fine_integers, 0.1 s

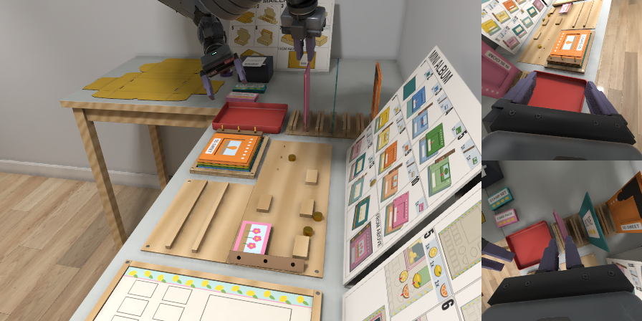R 489 -89 205, 30 29 -91, 63 -78 -4, 18. L 324 57 107, -13 -82 -55, -82 41 -40, 94. Base. Camera -50 -876 463, 34 79 -52, 90 -43 -5
48936,-8924,20549,-27426,-9610,-5720,1773,32427,5685,10677,10342,-21356,10395,9400,0,0,0

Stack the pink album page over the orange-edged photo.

50429,-8621,20447,-26365,-12200,-5809,1773,32461,5720,10687,10341,-21360,10385,9400,2,-10,2
